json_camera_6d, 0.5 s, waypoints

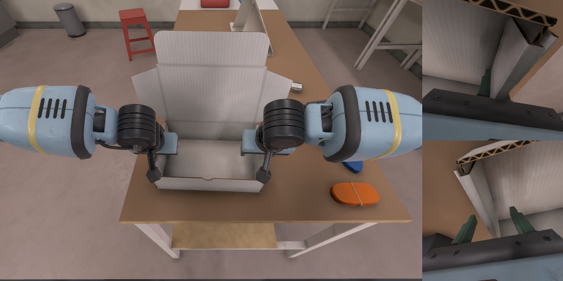R 130 34 535, 1 30 96, -100 -4 3, 70. L -138 37 565, 2 30 95, -100 -3 3, 9. Base. Head 0 52. Camera 485, 0 -62 -78
{"right": {"position": [0.130, 0.034, 0.535], "rotation": [-0.048, 0.954, -0.295, -0.999, -0.042, 0.029], "gripper": 0.070}, "left": {"position": [-0.138, 0.037, 0.565], "rotation": [-0.032, 0.955, -0.296, -0.999, -0.026, 0.027], "gripper": 0.009}, "base": [0.000, 0.000, 0.000], "head": [-0.002, 0.901]}

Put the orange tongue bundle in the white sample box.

{"right": {"position": [0.171, 0.012, 0.442], "rotation": [-0.308, 0.841, -0.444, -0.951, -0.258, 0.171], "gripper": 0.070}, "left": {"position": [-0.138, 0.041, 0.571], "rotation": [-0.034, 0.957, -0.287, -0.999, -0.028, 0.026], "gripper": 0.008}, "base": [0.000, 0.000, -0.001], "head": [-0.002, 0.902]}
